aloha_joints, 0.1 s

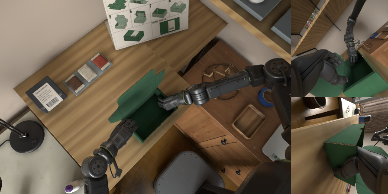R joints 71 52 -98 109 43 -30 -26, 537 -132 20, 66 -12 -74, 3 99 -14, 4, tips 14 28 104, 20 45 105, 4 44 105, -10 43 101, -22 44 91. L joints 59 47 -61 91 128 -53 -69, 529 91 145, 9 -52 -85, -4 85 -52, 38, tips 13 -14 105, 18 -65 105, 3 -65 106, -11 -65 102, -23 -67 92. Torso joints 799. Base. Camera 442 169 943, 17 -26 -95, -72 -69 6
[1.026, 0.827, -1.069, 1.581, 2.229, -0.921, -1.208, 0.48, 0.013, -0.014, 0.105, 0.018, -0.065, 0.105, 0.003, -0.065, 0.106, -0.011, -0.065, 0.102, -0.023, -0.067, 0.092, 1.247, 0.907, -1.708, 1.910, 0.755, -0.528, -0.449, 0.05, 0.014, 0.028, 0.104, 0.020, 0.045, 0.105, 0.004, 0.044, 0.105, -0.010, 0.043, 0.101, -0.022, 0.044, 0.091, 0.799, 0.000, 0.000, 0.000]

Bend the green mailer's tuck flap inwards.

[1.103, 0.822, -1.084, 1.528, 2.291, -0.945, -0.904, 0.47, 0.013, -0.014, 0.105, 0.018, -0.065, 0.105, 0.003, -0.065, 0.106, -0.011, -0.065, 0.102, -0.023, -0.067, 0.092, 1.228, 0.906, -1.707, 1.897, 0.726, -0.517, -0.444, 0.00, 0.016, 0.056, 0.091, 0.017, 0.032, 0.099, 0.004, 0.036, 0.101, -0.010, 0.042, 0.100, -0.023, 0.043, 0.091, 0.798, 0.000, 0.000, 0.000]
